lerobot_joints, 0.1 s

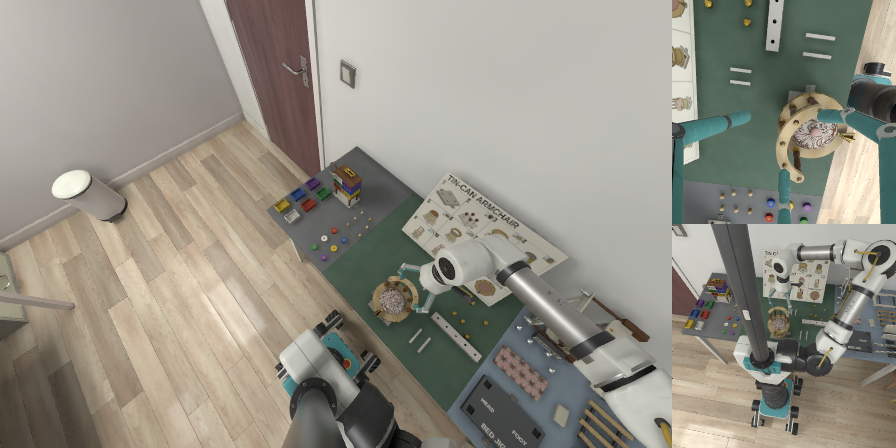R joints 144 26 -123 114 -52 67 91, 404 -11 1012, 2 3 -100, -92 39 0, 90, tips 0 -52 200, 45 26 200, -44 26 200. Torso joints 269. Base. Camera 114 41 1773, 30 33 -89, 74 -68 0
{"j1.pos": 144.4, "j2.pos": 25.9, "j3.pos": -123.2, "j4.pos": 113.6, "j5.pos": -52.3, "j6.pos": 67.5, "j7.pos": 90.9, "grip.pos": 52, "thumb_x.pos": 0.0, "thumb_y.pos": -51.6, "thumb_z.pos": 199.5, "index_x.pos": 44.7, "index_y.pos": 25.7, "index_z.pos": 199.8, "middle_x.pos": -44.4, "middle_y.pos": 26.1, "middle_z.pos": 199.5, "t1.pos": 268.8, "forward.pos": 0.0, "left.pos": 0.0, "turn_left.pos": 0.0}

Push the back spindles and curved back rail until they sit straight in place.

{"j1.pos": 144.0, "j2.pos": 25.8, "j3.pos": -123.6, "j4.pos": 114.0, "j5.pos": -52.9, "j6.pos": 66.7, "j7.pos": 91.4, "grip.pos": 52, "thumb_x.pos": 0.0, "thumb_y.pos": -52.0, "thumb_z.pos": 199.8, "index_x.pos": 44.7, "index_y.pos": 25.9, "index_z.pos": 199.8, "middle_x.pos": -44.1, "middle_y.pos": 25.5, "middle_z.pos": 200.0, "t1.pos": 268.8, "forward.pos": 0.1, "left.pos": -0.1, "turn_left.pos": 0.0}
